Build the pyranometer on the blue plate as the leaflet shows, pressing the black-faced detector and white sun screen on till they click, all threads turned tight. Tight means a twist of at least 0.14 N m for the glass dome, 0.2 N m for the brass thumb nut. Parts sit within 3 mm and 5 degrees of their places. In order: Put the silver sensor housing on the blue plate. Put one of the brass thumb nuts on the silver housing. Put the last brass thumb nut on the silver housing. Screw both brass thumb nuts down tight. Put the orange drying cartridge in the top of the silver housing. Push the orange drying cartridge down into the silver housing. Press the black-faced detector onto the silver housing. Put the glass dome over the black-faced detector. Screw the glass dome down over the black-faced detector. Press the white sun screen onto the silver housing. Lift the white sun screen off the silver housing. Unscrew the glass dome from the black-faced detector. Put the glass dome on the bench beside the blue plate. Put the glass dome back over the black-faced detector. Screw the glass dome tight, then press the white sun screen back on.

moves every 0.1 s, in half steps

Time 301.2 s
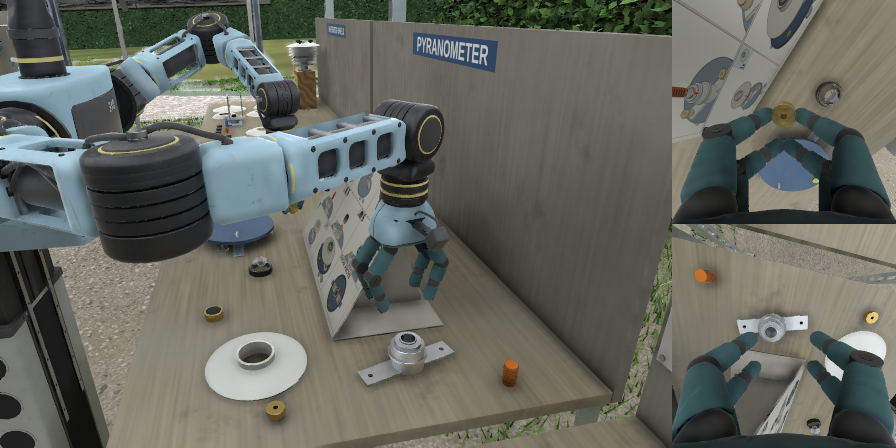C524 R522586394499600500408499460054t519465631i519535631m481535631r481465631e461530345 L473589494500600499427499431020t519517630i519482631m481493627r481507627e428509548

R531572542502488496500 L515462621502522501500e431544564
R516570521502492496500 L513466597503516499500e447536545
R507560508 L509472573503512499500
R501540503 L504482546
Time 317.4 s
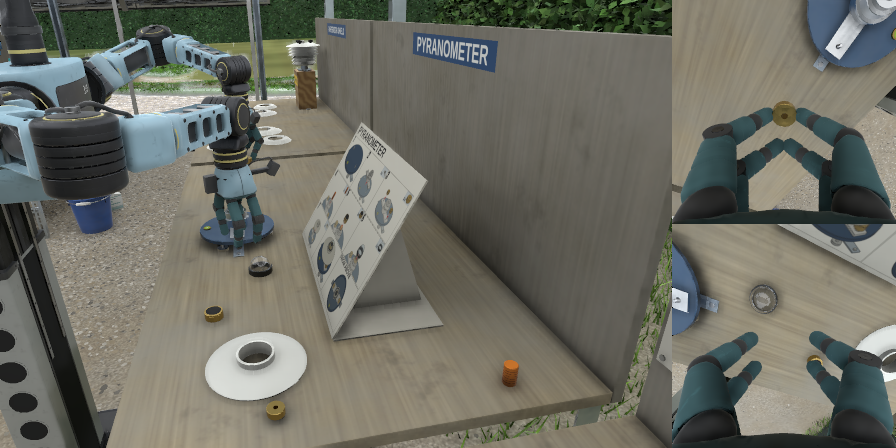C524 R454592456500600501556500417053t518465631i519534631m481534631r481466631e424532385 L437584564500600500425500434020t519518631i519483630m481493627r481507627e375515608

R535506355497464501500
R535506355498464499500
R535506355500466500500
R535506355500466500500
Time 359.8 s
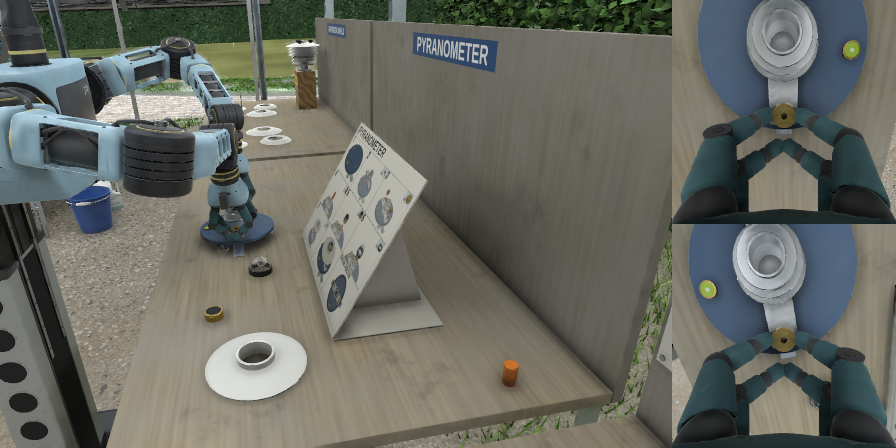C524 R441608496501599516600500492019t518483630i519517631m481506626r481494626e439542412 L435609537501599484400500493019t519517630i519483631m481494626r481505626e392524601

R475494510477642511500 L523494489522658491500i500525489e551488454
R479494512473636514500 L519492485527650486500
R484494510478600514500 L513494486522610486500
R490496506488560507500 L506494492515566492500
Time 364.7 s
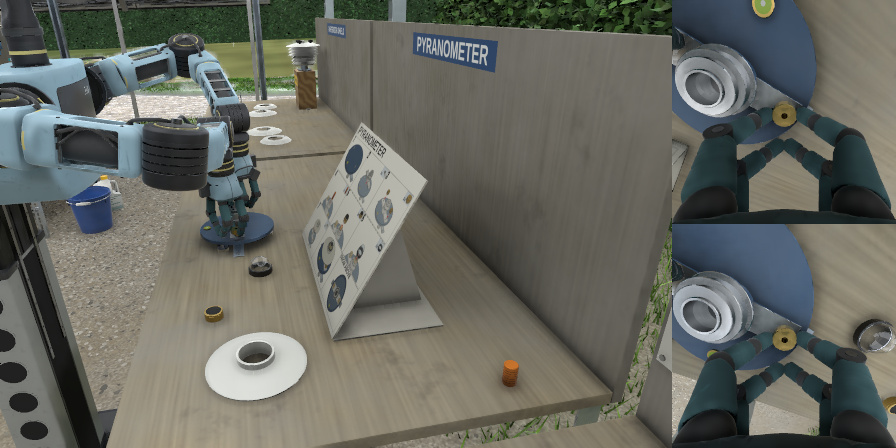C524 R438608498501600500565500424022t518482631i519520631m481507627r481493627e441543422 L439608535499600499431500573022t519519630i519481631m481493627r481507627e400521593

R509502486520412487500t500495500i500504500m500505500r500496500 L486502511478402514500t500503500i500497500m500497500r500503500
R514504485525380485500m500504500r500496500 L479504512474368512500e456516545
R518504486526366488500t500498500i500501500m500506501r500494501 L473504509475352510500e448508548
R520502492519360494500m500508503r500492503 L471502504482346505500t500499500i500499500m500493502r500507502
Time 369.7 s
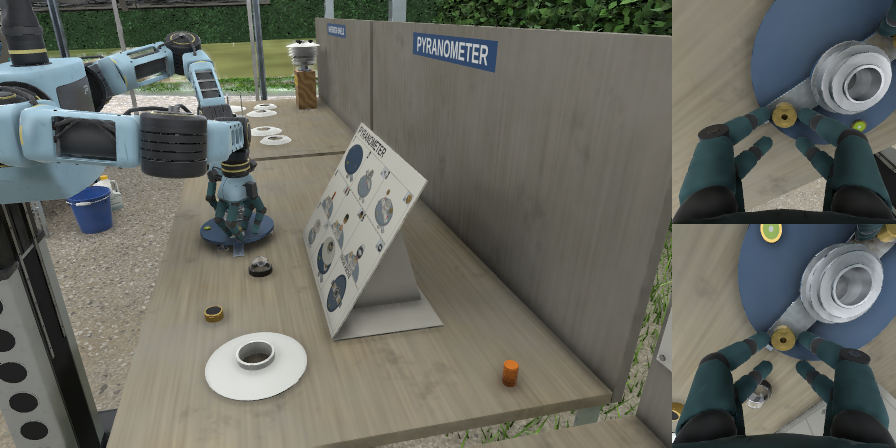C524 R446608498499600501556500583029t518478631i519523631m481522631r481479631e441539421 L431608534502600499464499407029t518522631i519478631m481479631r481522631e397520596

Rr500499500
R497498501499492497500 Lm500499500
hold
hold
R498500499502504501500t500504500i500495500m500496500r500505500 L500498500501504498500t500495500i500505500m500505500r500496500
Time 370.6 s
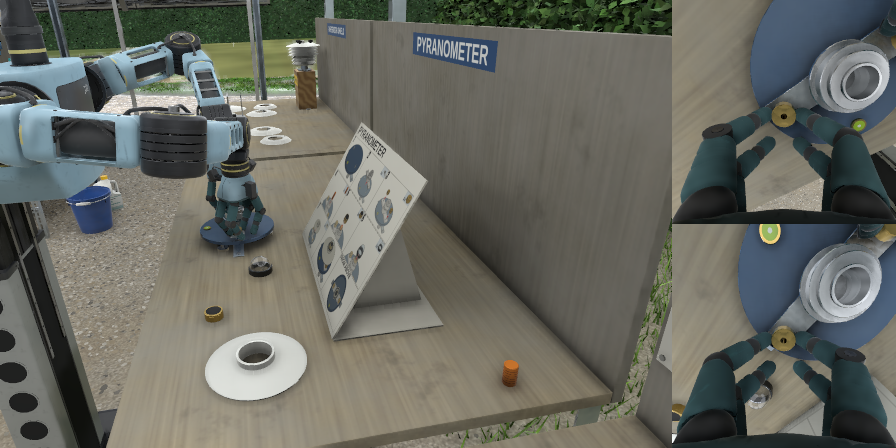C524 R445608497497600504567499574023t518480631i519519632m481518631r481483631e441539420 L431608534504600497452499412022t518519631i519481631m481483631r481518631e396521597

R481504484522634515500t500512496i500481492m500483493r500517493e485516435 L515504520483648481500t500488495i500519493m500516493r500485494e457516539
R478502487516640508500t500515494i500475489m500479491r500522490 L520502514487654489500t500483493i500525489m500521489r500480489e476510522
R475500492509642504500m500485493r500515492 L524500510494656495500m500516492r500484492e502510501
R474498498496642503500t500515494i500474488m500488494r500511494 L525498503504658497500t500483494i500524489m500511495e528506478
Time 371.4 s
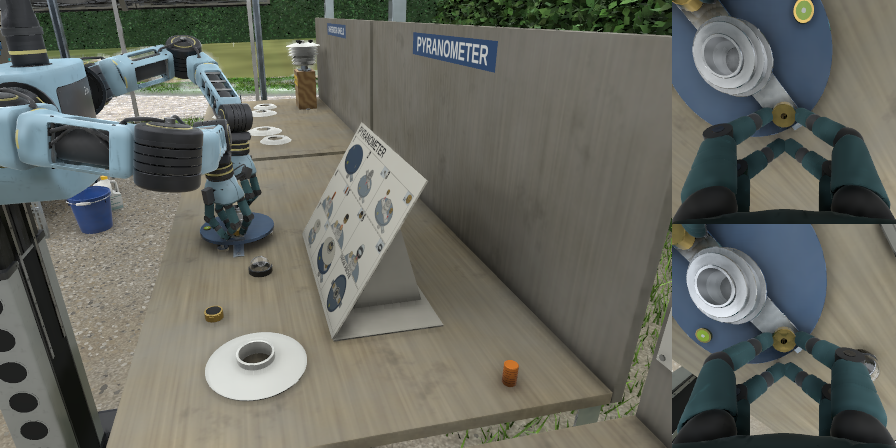C524 R439608497503600506580501440019t518483630i519518631m481506627r481495626e440542418 L438608536497600493415501553019t519517630i519482631m481495627r481507627e397522595

R490496506488560507500
L503496495507528495500
hold
hold
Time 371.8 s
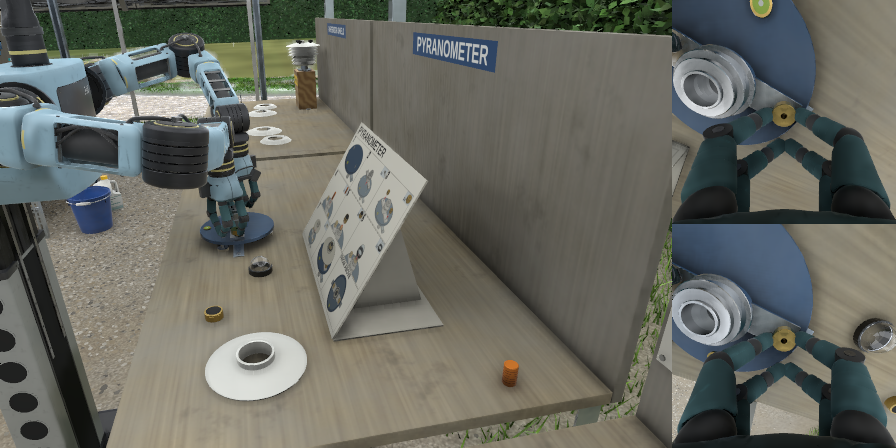C524 R438608498501600500562500421019t518483630i519518631m481506627r481495626e441543422 L439608535500600500434500575019t519517630i519482631m481495627r481507627e400521593

R496498498 L498498499
R496498498500498500500t500511496i500480492m500491496r500508496 L498498499500498500500t500488496i500519492m500508496r500492496
R496498498500494500500t500504499i500493498m500497499r500503499 L498498499499494502500t500496499i500507498m500503499r500497499
R497498496504484497500t500499500i500501500m500501500r500499500 L497498501496484503500t500501500i500499500m500499500r500501500
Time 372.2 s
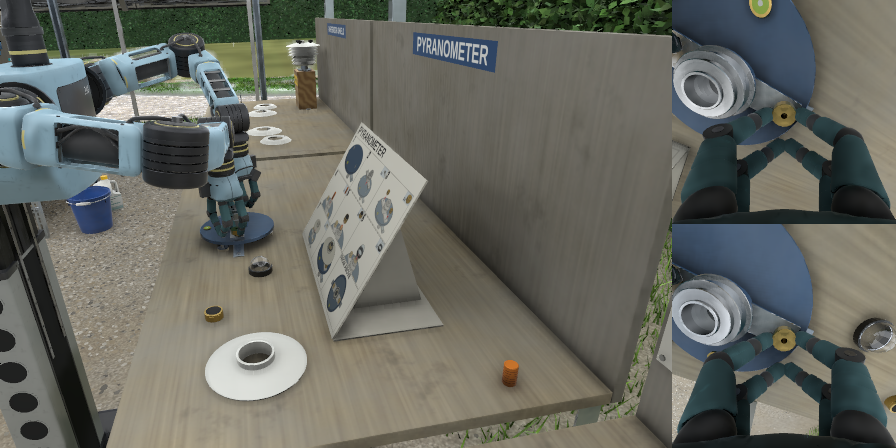C524 R438608498500600500562499422020t518482630i519519631m481507627r481494627e441543422 L439608535500600500434500575020t519518631i519482631m481495627r481508627e400521593

R502500492511450492500t500497500i500503500m500503500r500497500 L493500505488446507500t500503500i500497500m500497500r500503500
R507504486520412487500t500496500i500503500m500503500r500497500 L486504511478402514500t500503500i500496500m500496500r500504500
R514504485525380485500 L479504512473368514500e457514543
R518504486526366488500t500501500 L475504510475352510500i500499500
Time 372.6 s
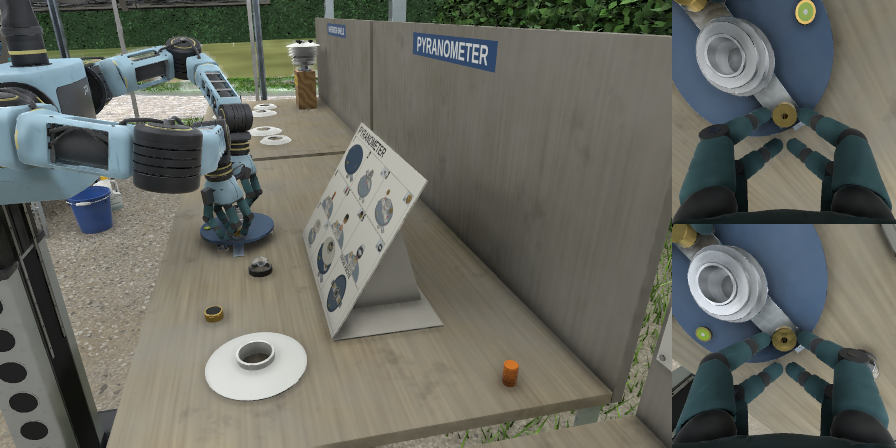C524 R439608496504599510590501457027t518478630i519522631m481509627r481491627e440542416 L437609536497599489406501534027t519521631i519478631m481491627r481511627e396523597

R522502491519360494500t500501500m500508502r500492502 L471502504483346503500m500494501r500504501
R524500496510358498500t500500501m500510503r500490503 L470500499493344501500m500491503r500507503
R523498502497358496500t500498501m500510503r500490503 L471498490503344504500i500499500m500490503r500508503e491484505
R522496509487356494500m500507502r500493502 L476496486509344509500m500492502r500507502e518482482
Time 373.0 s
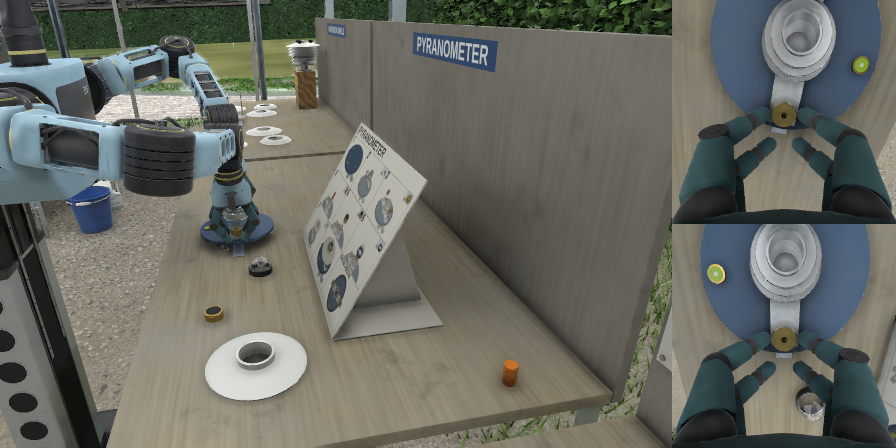C524 R443609496496599515595500530028t518478631i519522631m481519630r481482630e439542412 L433609536507599487411500454028t519522631i519478631m481483630r481518630e390523602

R518494513480356486500r500495501 L481496480516344517500t500501500m500495501r500505501e544480459
R514494516476364481500r500497501 L486494478520350523500m500497501r500503501e556486449
R507494512482400482500 L489494481515388520500m500498501e545490457
L493496488509434513500
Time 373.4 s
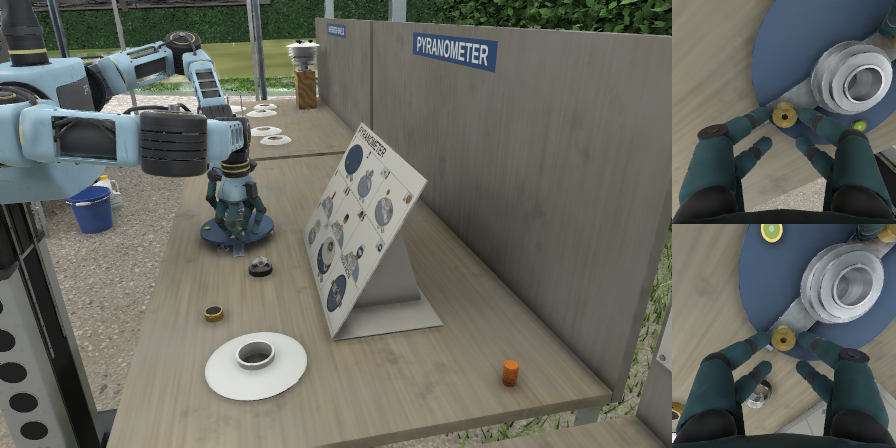C524 R446608498499600501557500583028t518478631i519522631m481521631r481478631e441539422 L431608534501600499464500407029t519522631i519477631m481479631r481522631e397520595

R501498503495474496500
R497498501 Lm500499500
hold
hold
R498498499500504500500t500505500i500494500m500496501r500505500 L500500500501504498500t500495500i500505500m500505500r500495500
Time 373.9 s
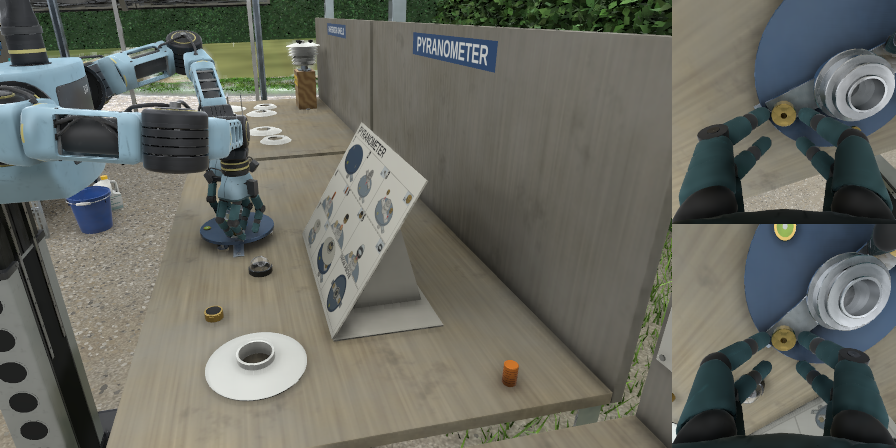C524 R446608498500600500551500586028t518478631i519522631m481521631r481478631e441538423 L431608533500600500471500404029t519522631i519477631m481478631r481522631e398520594

R497498496504516502500 L499500502498514495500m500504500
R494500490509550509500t500505500i500494500m500496500r500505500 L500502509493552488500t500495500i500505500m500504500r500495500
R489502486516588517500t500503498i500495498m500496498r500504498 L504502515486596478500t500498499i500504499m500503499r500497499
R486504484521618517500t500509496i500486494m500488495r500512495 L508504520482630478500t500492497i500513495m500511496r500489496
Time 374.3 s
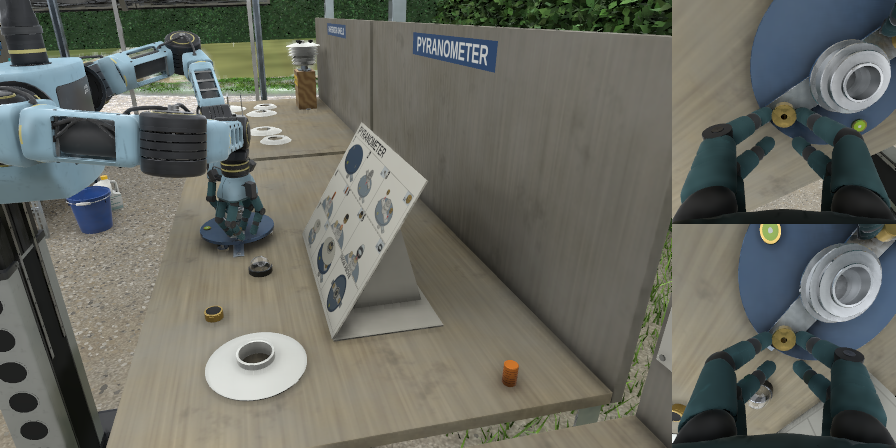C524 R445608497497600504567499575021t518481631i519519632m481517631r481483631e441539420 L431608534504600496452499412022t519519631i519481631m481482631r481517631e396520597

R481504484522634515500t500514494i500477489m500480491r500520491 L515504519483648481500t500486495i500521491m500519492r500481492e457516539
R477502489516640508500t500515494i500476488m500481491r500519491 L520502514487654489500t500485494i500523490m500520491r500481491e480514519
R475500492509642504500t501516494i500476489m500487494r500512494 L524500510494656495500t500484493i500524489r500486493e501510503
R472498498496642503500r500510495 L525498503504658497500m500511495e528506478
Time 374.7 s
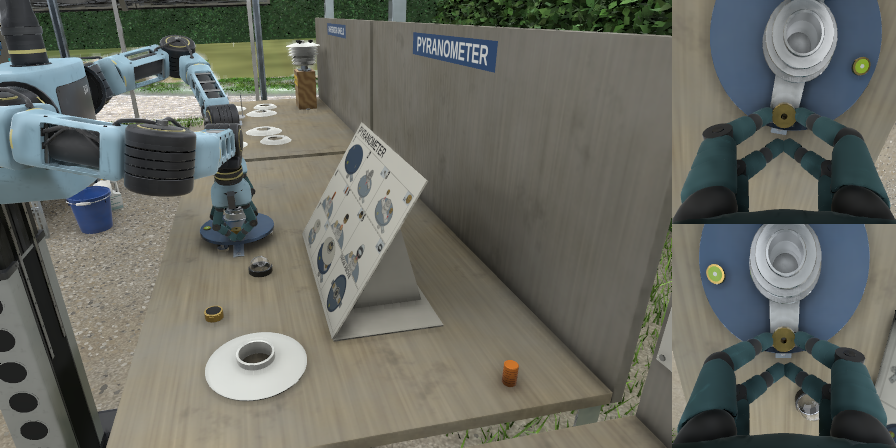C524 R442609496499599516599499512018t518483630i519517631m481506626r481494626e439542412 L434609536504599484404499473019t519517630i519483631m481494626r481505626e391523601

R473496505487644505500 L526496497512658497500t500484494e544500464
R475494510477644511500 L523492489522658491500e552492452
R480494515475636515500 L520492485527650486500e548484452
R486494511480600513500 L513492486522610486500
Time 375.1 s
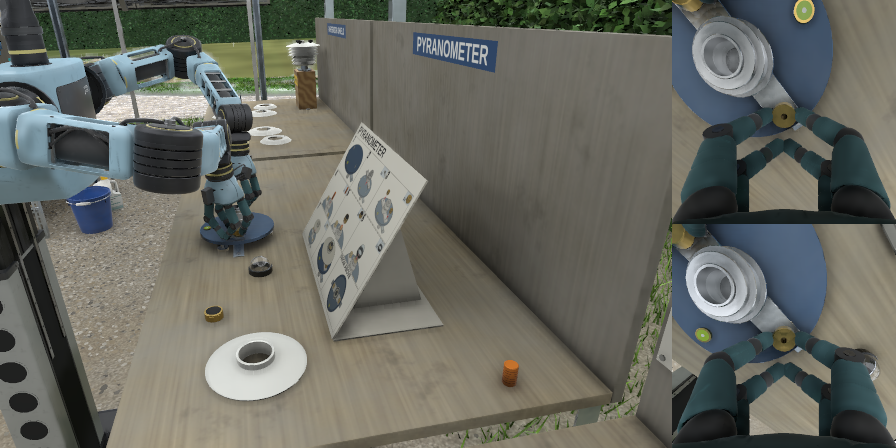C524 R439608497503600506580501440018t519483630i519517631m481506627r481494626e440543418 L438609536497600494415501553019t519517630i519483631m481494627r481505626e398522595

R490496506488560507500 L506494492513566491500
hold
hold
hold
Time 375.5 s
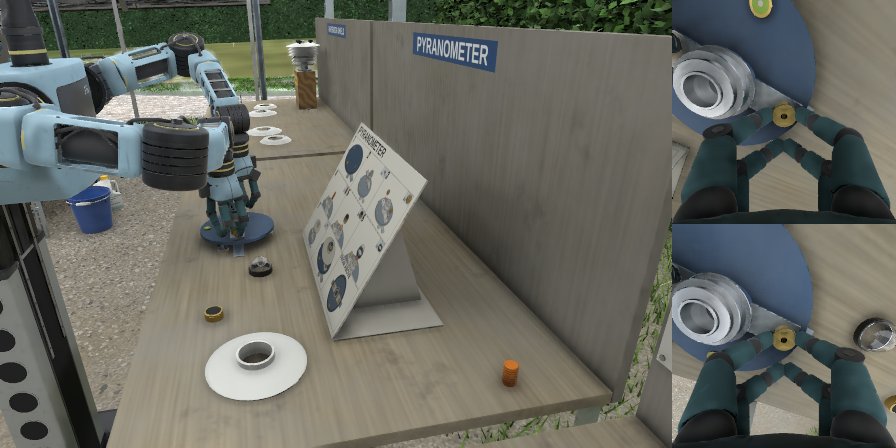C524 R438608498500600500562499421018t519483630i519517631m481506627r481494626e441543422 L439608535500600500434500575019t519517630i519483631m481494627r481505626e400521593

hold
R498498499502494501500t499512496i500481492m500492496r500508496 L498498499500494500500t499488496i500519493m500508496r500492496
R499498497504484497500t500504499i500493498m500497499r500503499 L497498501496484503500t500496499i500506498m500503499r500497499
R504500493511450492500t500499500i500501500m500501500r500499500 L493500505489444508500t500501500i500499500m500499500r500501500
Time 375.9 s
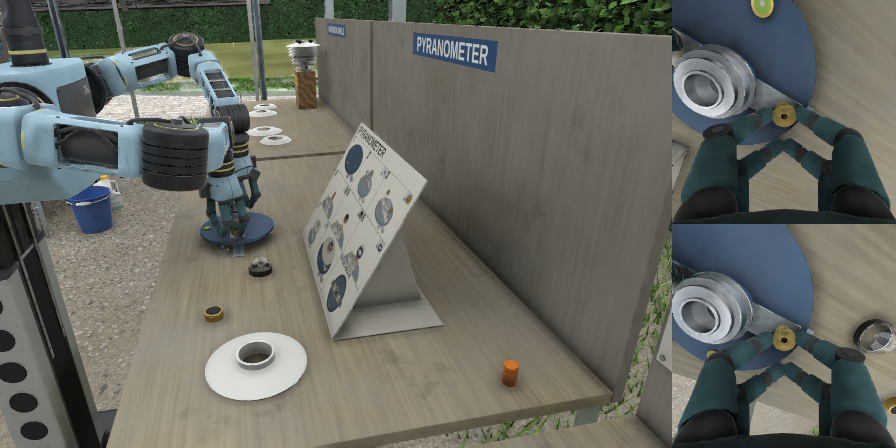C524 R438608498501600501565500424020t519482630i519519631m481506627r481494627e441543422 L439608535499600499432500573020t519518631i519482631m481493627r481506627e400521593

R508502488519412485500t500497500i500503500m500503500r500497500 L488502512478402514500t500503500i500497500m500497500r500503500
R513504486525380485500t500496500i500503500m500504500r500496500e490486439 L480504513474368512500t500503500i500496500m500496500r500504500
R518504486526364488500e487490440 L475504510475352510500
R520502490519360494500t500499500 L471502504482346505500i500499500e456502536
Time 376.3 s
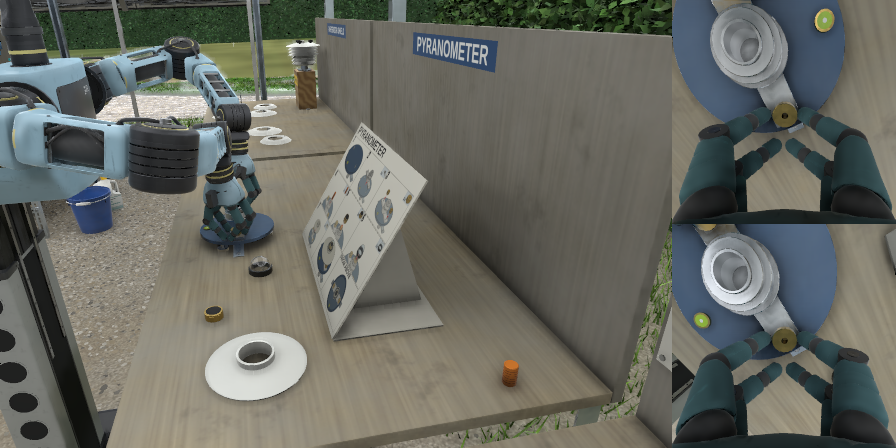C524 R440609496503599514597500474027t519478631i519522631m481510627r481490627e439542414 L436609537499599486401501515027t519522631i519478631m481490627r481510627e394523599

R522500495510358498500m500508502r500493502 L470500499490344502500m500494502r500507502e466490524
R523498502496358498500m500509503r500491503 L471498490501342503500m500491503r500509503
R522496509487358494500m500509503r500491503 L474496485510342507500m500491503r500509503
R520494514480358486500t500499500m500506502r500493502 L481494480518342518500i500499500m500493502r500507502
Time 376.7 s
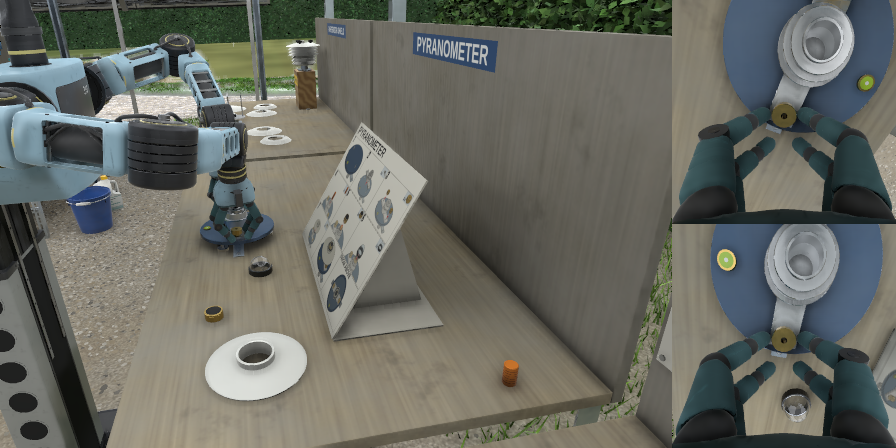C524 R444608496495599511588499547027t519478631i519522631m481519630r481481630e440540414 L432609536508599489423499437027t519522631i519478631m481482630r481518630e391522601

R514494516477364482500m500504502 L485494477519350525500e557488448
R507494512482398482500m500503501r500497501 L489494481515390520500m500497501r500503501e546490456
L493496488509434513500t499501500
hold
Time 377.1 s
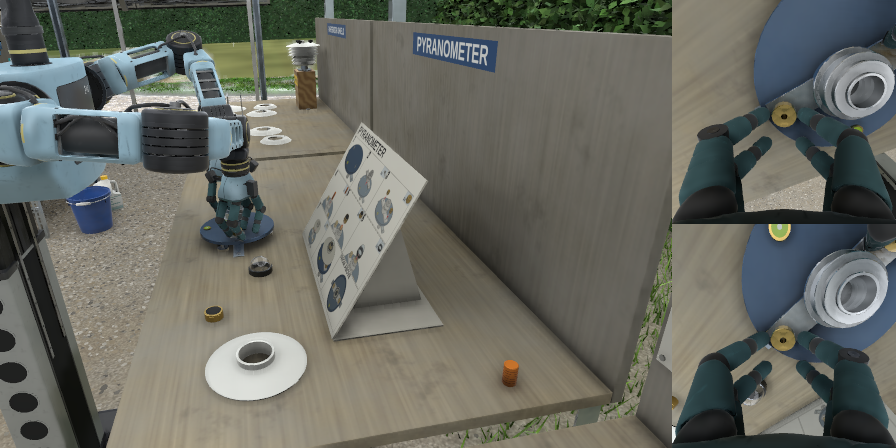C524 R446608498500600500553500585028t519478631i519522631m481522631r481478631e441538423 L431608533501600500469500405029t519522631i519478631m481478631r481522631e398520594

R498498499
hold
hold
R498500499499504502500t500504500i500495500m500495500r500504500 L500500500501504498500t500495500i500505500m500505500r500495500
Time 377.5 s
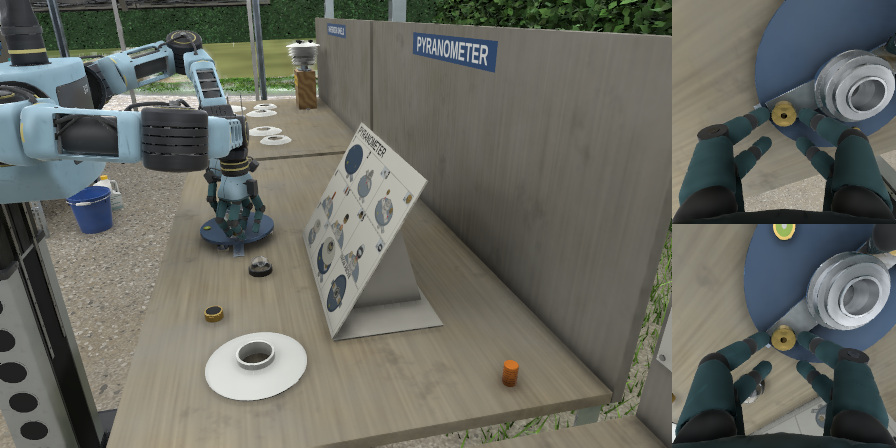C524 R446608498500600500551500586028t519478631i519522631m481522631r481478631e441537423 L431608533500600500472500404029t518522631i519478631m481478631r481522631e398520594

R497500496503514504500 L499500502498516495500
R493502492508548511500t500504501i500495500m500495500r500504500 L500502509493554488500t500495500i500505500m500505500r500495500
R489502486516588517500t500499500i500498499m500499500r500501500 L504504515486596478500t500498499i500503499m500503499r500497499
R484504483521620517500t500505498i500490496m500491497r500508497 L508504520482632478500t500492497i500512495m500511495r500489495e452516543
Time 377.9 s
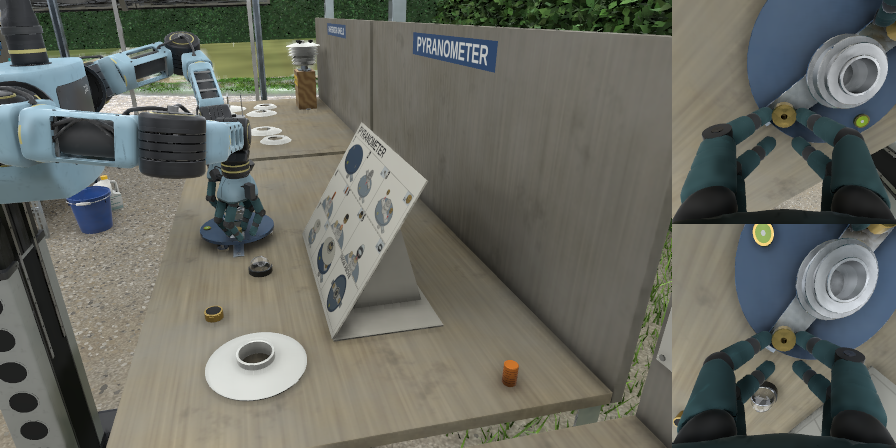C524 R445608497496600506572499569023t519480631i519519631m481517631r481482631e441539420 L432609534506600495444499417022t518519631i519481631m481484631r481516631e396520597

R481504484522634513500t500511495i500480492m500483493r500517493 L515504519483648481500t500487494i500521491m500519491r500481491e457516539
R478502487516640508500t500515494i500475489m500478490r500522490 L519502516487654489500t500485494i500523490m500520491r500480491e476512522
R475500492509642504500m500485492r500515493 L524500510494656495500t500484494i500523490e501514503
R473498496496642503500t500515495i500475489m500489495r500511495 L525496503504656497500m500511495r500489495e524508483
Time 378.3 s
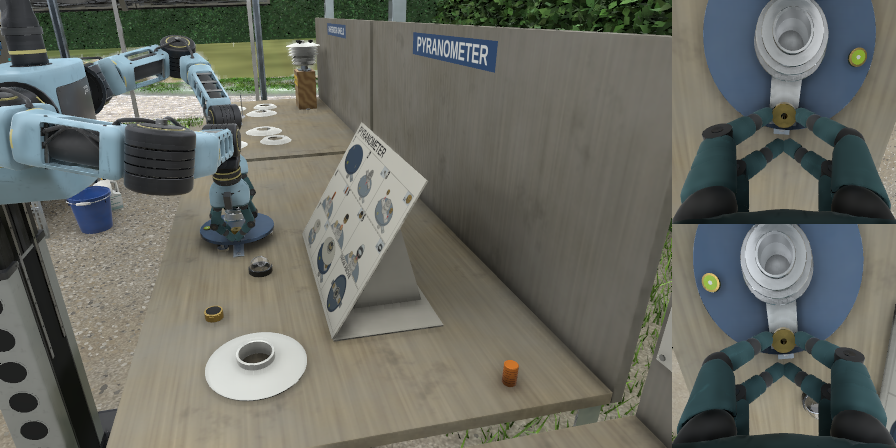C524 R442609496500599516600500502019t519482630i519517631m481505626r481494626e439541412 L434609537502599484401500483019t519518630i519483630m481494626r481506626e391523601

R474496503487642505500 L526496497512658497500e544502464
R476494508478642509500 L523494489522658491500e551492454
R479494512475636515500m500489494 L520492485528650487500e551484449
R482494509480600513500 L513492486522610486500
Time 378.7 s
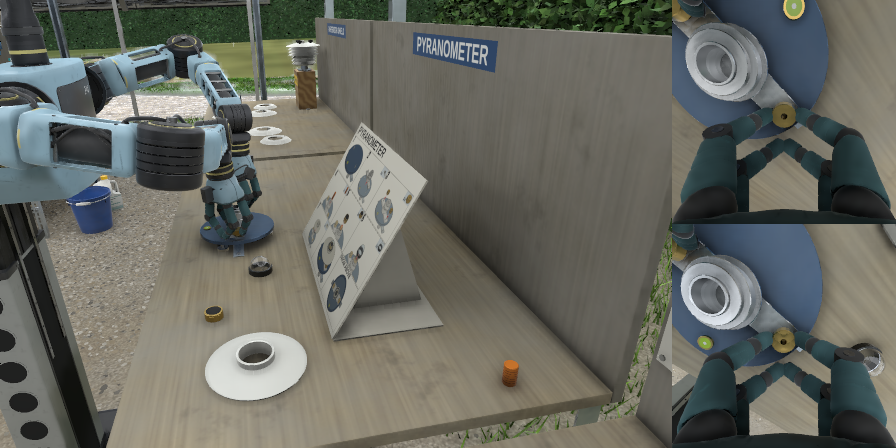C524 R439608497502600504575501434019t519482630i519517631m481505627r481494627e440542418 L438609536498600496421501561019t519517630i519482631m481494627r481506627e397522595

R488496505487560509500 L507494490515566492500
hold
R494498499
hold
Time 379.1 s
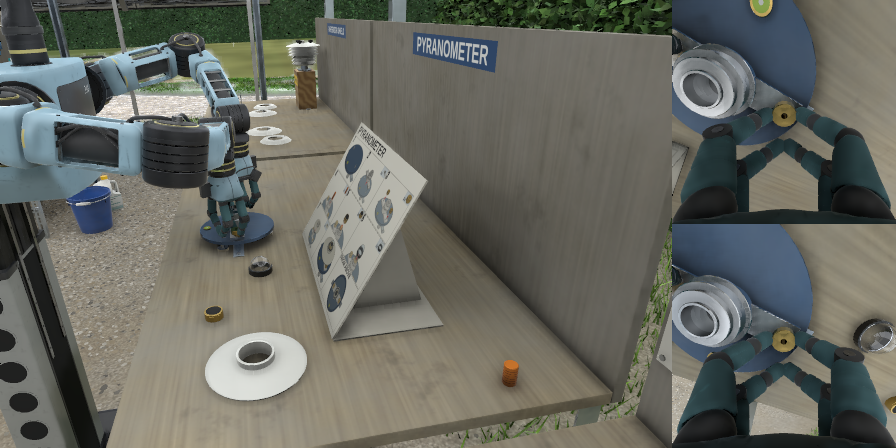C524 R438608498500600500562500421019t519482630i519517631m481505627r481494627e441542422 L439608535500600500434500575020t519518630i519482631m481494627r481506627e400521592

hold
R495498497501494498500t499511496i500481492m500492496r500508496 L498498499498496499500t499488496i501518493m500508496r500492496
R495498496504484497500t500504499i500493498m500497499r500503499 L497498501497486501500t500496499i500506498m500503499r500497499
R500500491511450492500t500499500i500501500m500501500r500499500 L491500505488446507500t500501500i500499500m500499500r500501500
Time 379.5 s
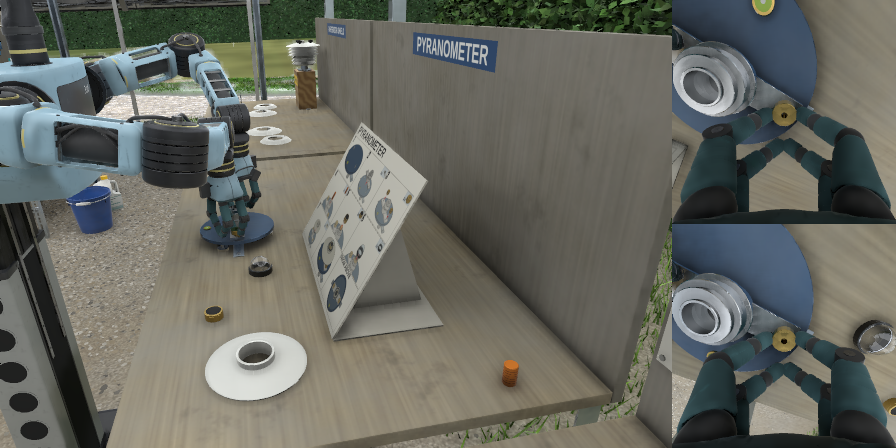C524 R438608498501600501565500424021t519482630i519519631m481506627r481493627e441542422 L439608535500600499431500572021t520519631i519482631m481494627r481506627e400521593

R507502486518412486500t500497500i500503500m500503500r500497500 L484502510480404515500t500503500i500497500m500497500r500503500
R512504484523380485500t500496500i500503500m500504500r500496500 L479504512473370514500t500503500i500496500m500497500r500503500e457514543
R518504486524364487500 L475504510475352510500
R521504493519360494500t500499500m500508501r500493501 L473502505483346503500t499500500i500499500m500492502r500508502
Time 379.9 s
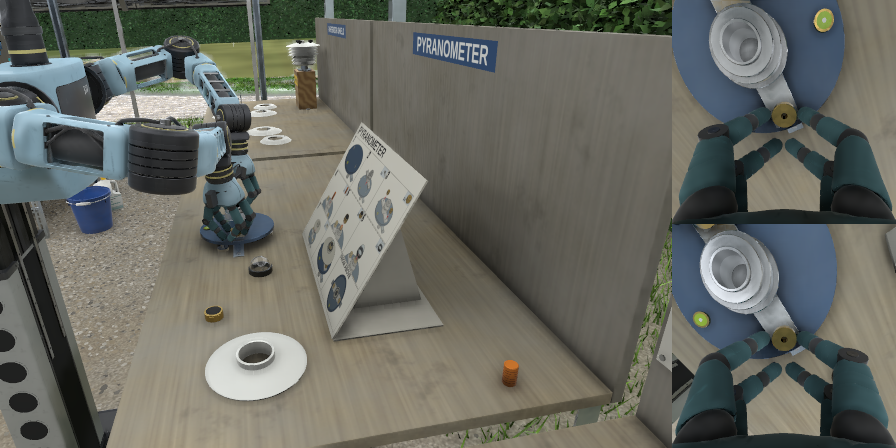C524 R440609496503599514597500474028t519478630i519522631m481510628r481489627e439542414 L436609537499599486401501515028t519522631i519478631m481490627r481509627e394523598

R523500498510358498500m500510503r500491503 L472500498491344500500t499500500m500490503r500510503
R523498502496358498500m500510503r500491503 L471498490501344503500m500490503r500510503
R522496509487356494500m500507502 L474496485509344509500m500493502r500507502e519482480
R518494513480356486500r500496501 L479494479516342517500i500499500r500505501e544478459
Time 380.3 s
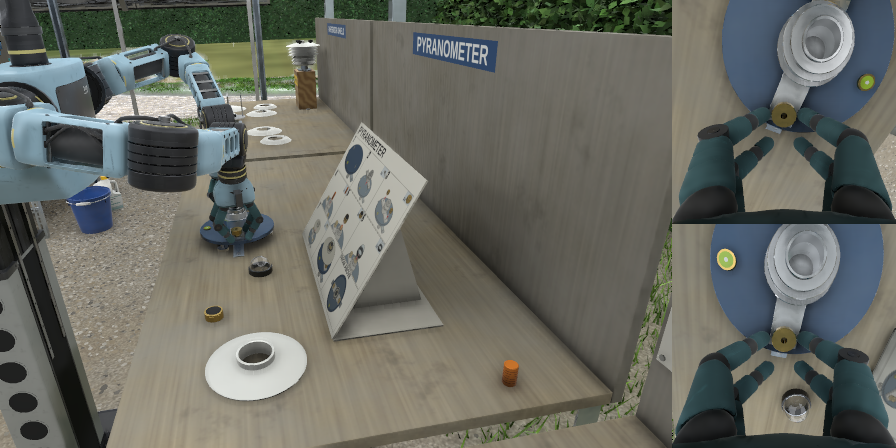C524 R444609496495599511588499548028t519478630i519522631m481520630r481480630e439541414 L432609536508599489422499437028t519522631i519478631m481480630r481520630e391522601

R514494516477364482500t499500501m500503501r500497501 L486494478520350523500m500497501r500503501e558482446
R507494512481400484500 L489494481515388520500e547492454
L493496488509434513500
R499496502496474494500 Lt500501500
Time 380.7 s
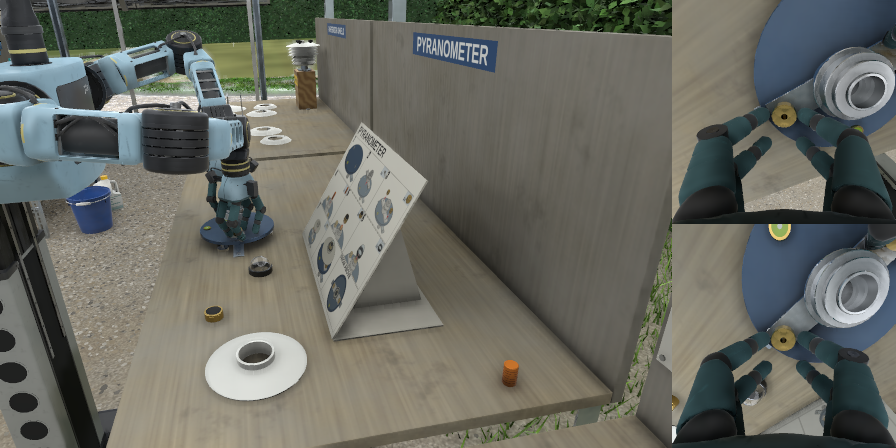C524 R446608498499600500553500585028t518478631i519522631m481522631r481478631e441538423 L431608533501600500469500405028t519522631i519477631m481478631r481522631e398519594

R498498499499492497500
hold
hold
R498500499500504500500t500506500i500494500m500495500r500505500
R496500498503514504500
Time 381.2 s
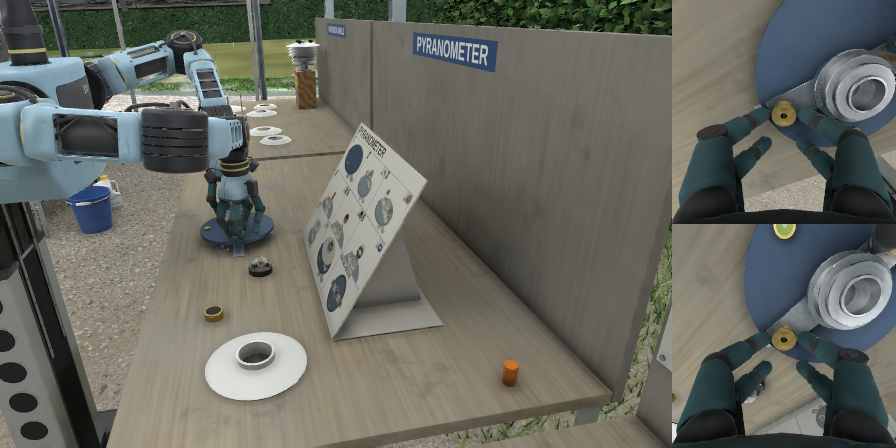C524 R446608498500600500551500586025t518479631i519521631m481521631r481479631e441538423 L431608533500600500472500404029t519523631i519477631m481478631r481522631e398519594

R493502492509550509500t500505500m500495500
R489502486516588517500t500504499i500494498m500496499r500504499
R486504484523618518500t500511496i500485494m500488495r500512496
R480504486522634515500t501516493i500477489m500481491r500519491
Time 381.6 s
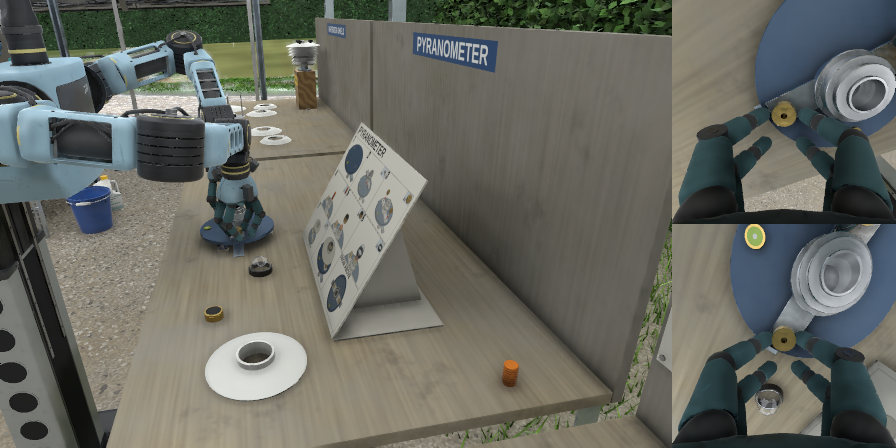C524 R444608497495600507578499562021t518482632i519518632m481514630r481486630e440540418 L431608533500600500471500404029t519523631i519477631m481478631r481522631e398519594

R477502489516640508500i500478490r500515493e487510449
R474500494509642504500t500513494i500480491m500492496r500507496
R473498500496642503500t500512495i500480492m500495498r500505498
R474496507487642505500t500513495i500480491
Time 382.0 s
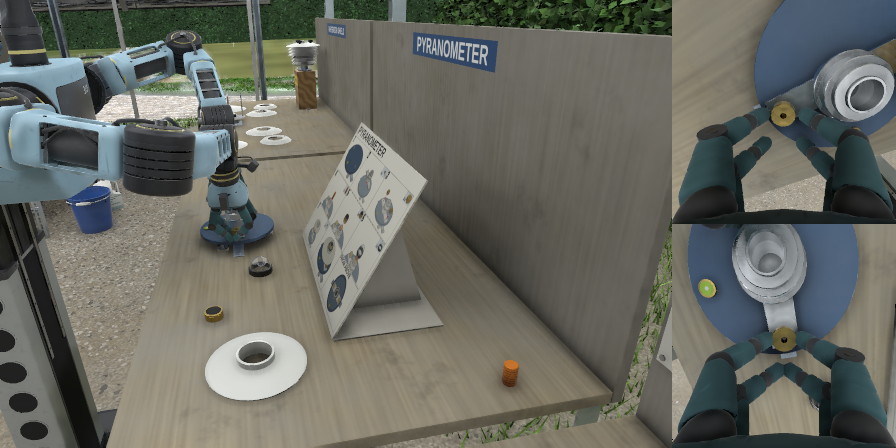C524 R441609496501599516600500493019t518483631i519518631m481506626r481494626e439542412 L431608533500600500471500404029t519523631i519477631m481478631r481522631e398520594

R477494511477642511500t500515494i500477489m500492496r500508496
R480492515473636514500i500476489m500490495r500509495
R485494513480602513500t500516494
R489494508488560507500i500476489r500509495
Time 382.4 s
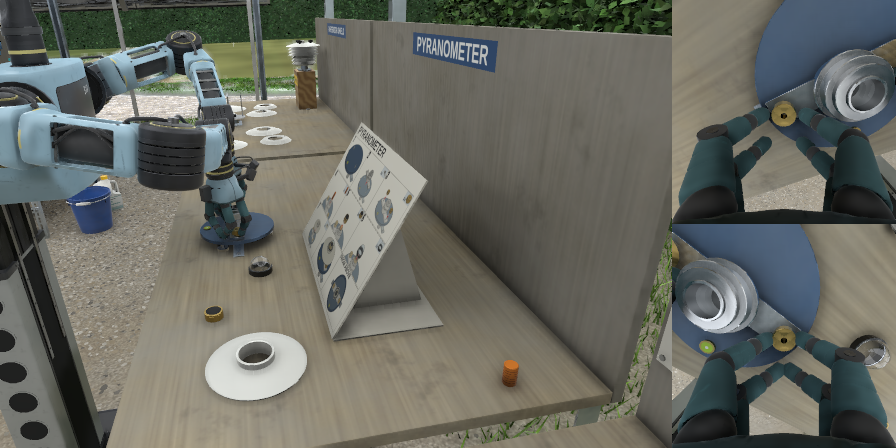C524 R438608497502600502571500429019t518483631i519518631m481505626r481494626e441543420 L431608533500600500471500404029t519523631i519477631m481478631r481522631e398520594

R495496502
hold
hold
hold
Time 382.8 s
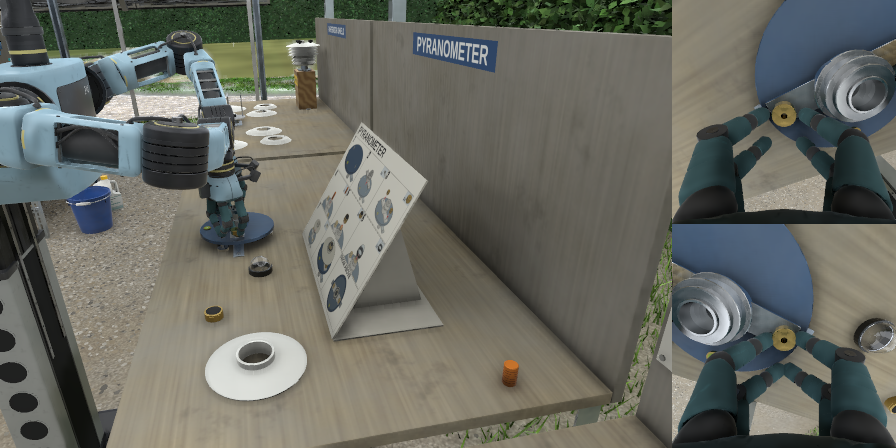C524 R438608498500600500562500422019t518483631i519518631m481505626r481494626e441543422 L431608533500600500471500404029t519523631i519477631m481478631r481522631e398520594

R498498499500498500500t501512496i500481493m500493497r500507497
R499498497504488497500t500504499i500494498m500498499r500502499
R504500493511452492500t500499500i500501500m500501500r500499500
R508502488520412485500t500497500i500503500m500503500r500497500
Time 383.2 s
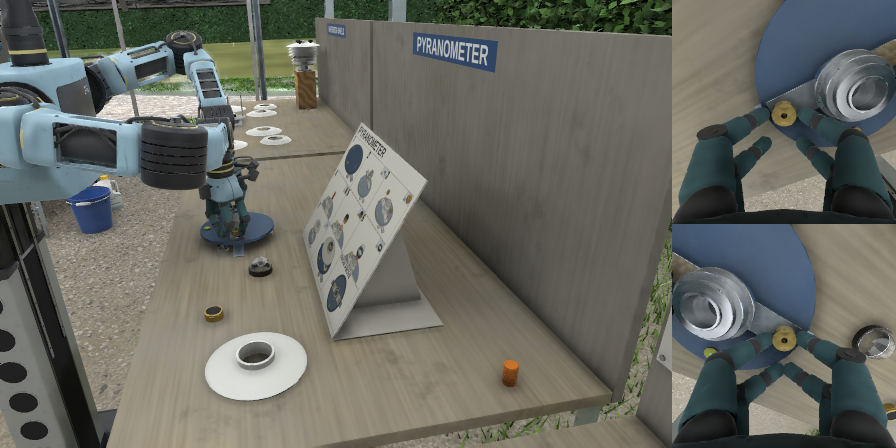C524 R438608497502600503571500430023t518481631i519520631m481507627r481492627e441543421 L431608533500600500471500404029t519523631i519477631m481478631r481522631e398520594

R514504485525380485500t500496500i500504500m500504500r500496500
R518504486526366488500
R520502490519360494500t500499500i500501500m500506502r500494502
R521500497510358498500m500509503r500492503
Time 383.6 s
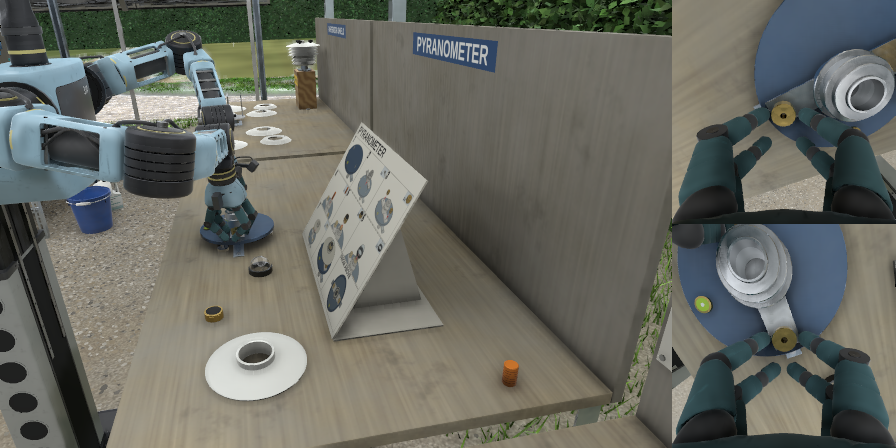C524 R441609496501599516600500493028t518478631i519523631m481512628r481487628e439542412 L431608533500600500471500404029t519523631i519477631m481478631r481522631e398520594

R523498502497358496500m500509503r500491503e507482521
R522496511487358494500t500499500m500508502r500493502e514480549
R519494516478358485500m500505502r500495502
R514494518476364481500
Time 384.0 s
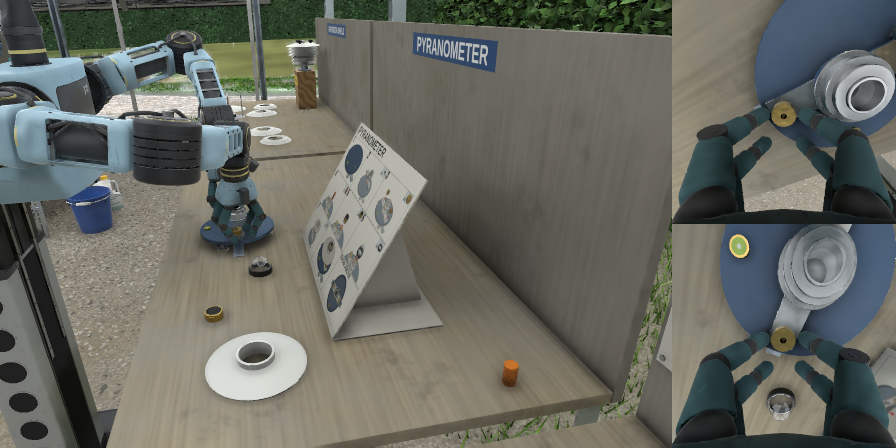C524 R445609497495600507577499563029t518478631i519523631m481521631r481479631e440540417 L431608533500600500471500404029t519523631i519477631m481478631r481522631e398519594

R507494512482400482500m500502501r500498501
R503496508489440490500
hold
hold
